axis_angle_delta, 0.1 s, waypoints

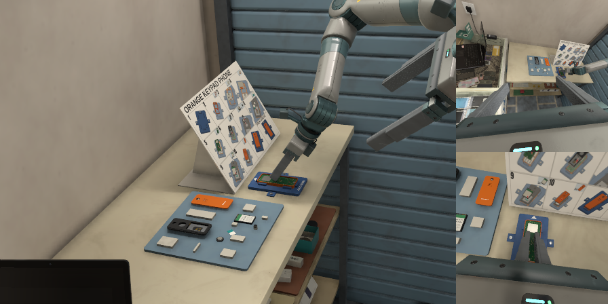R 460 -555 887, 41 -36 -84, -65 -76 0, 12. L 515 110 1360, 38 -64 -66, -61 -71 34, 128. Base. Camera 996 878 1757, -24 -86 -46, -95 30 -8

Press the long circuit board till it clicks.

right position: 0.0 0.0 -0.4; rotation: 0.55 0.39 0.74 0.5
left position: 0.0 0.0 0.0; rotation: -0.50 -0.76 0.41 0.1
base: 0.0 0.0 0.0
